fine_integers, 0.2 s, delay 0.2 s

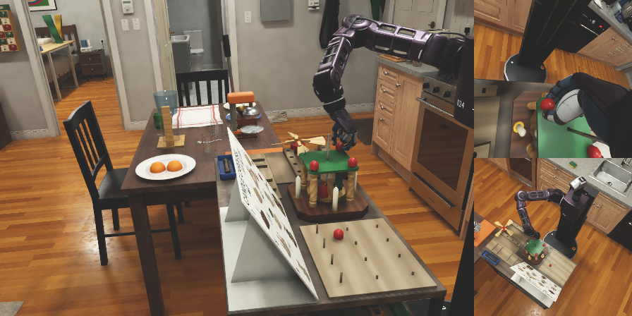R 412 -139 168, 21 -17 -96, -76 59 -27, 19, tips 12 23 104, 20 55 105, 5 54 105, -8 33 49, -18 33 44. Base. Camera 792 912 617, -5 -91 -40, -100 8 -5
41211,-13871,16757,-13202,26985,-3686,1887,1199,2301,10409,2037,5471,10508,459,5423,10542,-798,3325,4923,-1782,3318,4448,0,0,0

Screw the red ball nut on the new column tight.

41316,-13889,16609,1402,31182,-4287,409,1383,3267,10116,1956,5026,10398,453,4807,10343,-799,3424,4816,-1738,3320,4320,0,3,0
